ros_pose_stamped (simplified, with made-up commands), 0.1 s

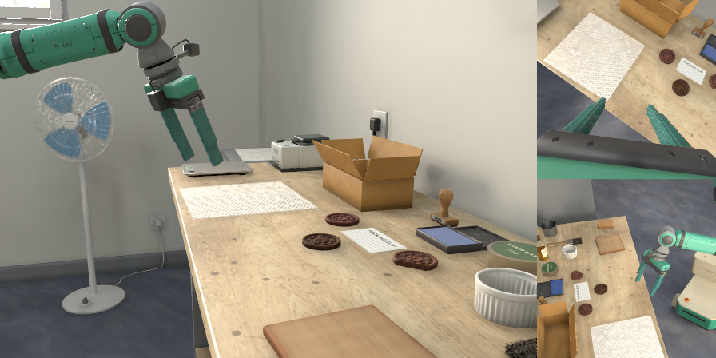R 735 -98 156, 37 -15 -92, -32 -95 3, 96. Camera -23 -709 323, 84 50 -22, 51 -86 -1
pose: {position: {x: 0.7351, y: -0.0978, z: 0.1557}, orientation: {x: 0.967, y: -0.154, z: 0.196, w: 0.047}}
gripper: {position: 0.0960}

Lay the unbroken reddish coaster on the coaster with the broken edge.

pose: {position: {x: 0.7695, y: -0.1415, z: 0.1451}, orientation: {x: 0.955, y: -0.158, z: 0.244, w: 0.052}}
